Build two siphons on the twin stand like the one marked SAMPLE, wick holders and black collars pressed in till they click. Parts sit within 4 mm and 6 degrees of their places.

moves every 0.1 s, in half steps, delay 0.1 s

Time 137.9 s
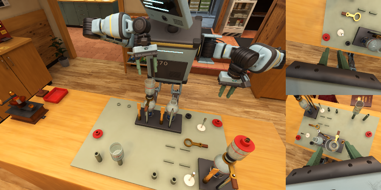C542 R500596402512589455404499472072e424561457 L597623383499600500402499521027e664587418

R408502544522508506500e456516550 L474540472500462500500
R405522545524510505500e452524553 L474540472499462502500
R407532546524510505500e455530552 L475540473499464502500
R409536547524510505500 L476540471500464500500
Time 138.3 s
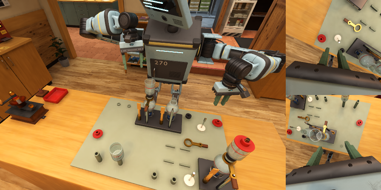C542 R481597411506595470402500479072e416563467 L591631377499600500400499493027e660590413

R409536547522510504500 L476540471500462500500e476504480
R407536546522510504500 L474538472500462500500
R409538545522510504500 L474540472498462499500
R417544544523510502500 L475542473500464500500
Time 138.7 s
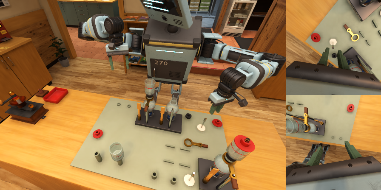C542 R462604422502599486401500486072e407572479 L585640371499600500406499466027e655591408

R429544537521508503500 L476540471499464502500
R444542529514506502500 L476540471499462502500
R464538518508504502500e491516527 L475540473500462500500
R480532508504502502500e495512515 L475540473500464500500
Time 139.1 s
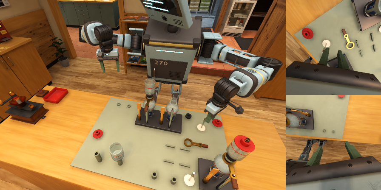C542 R448614429501600498400500491072e402580488 L580649364498600500419499441027e649594404

R492522503502500501500e497508507 L475538473500464500500
L476538471500462500500
L476542471500462500500
L475546473500464500500
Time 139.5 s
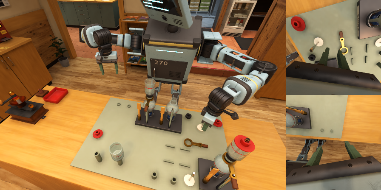C542 R446617430500600499400500491072e401582490 L575656359499600500436499423027e642597400

L475544473498464499500
L475548473498462499500
L478548476499464502500
L482550478499470502500
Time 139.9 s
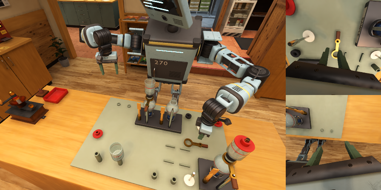C542 R446617430500600500400500491072e401582490 L569667353499600500463500407027e634602397

L486548482500478500500
L492540489500488500500
L495528496
hold
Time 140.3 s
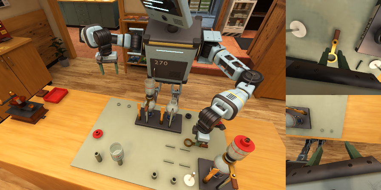C542 R446617430500600500400500491072e401582490 L567677350498600500476500403027e629607395

hold
hold
L502510501498500499500
L504520502e504500502
L503524504498500499500
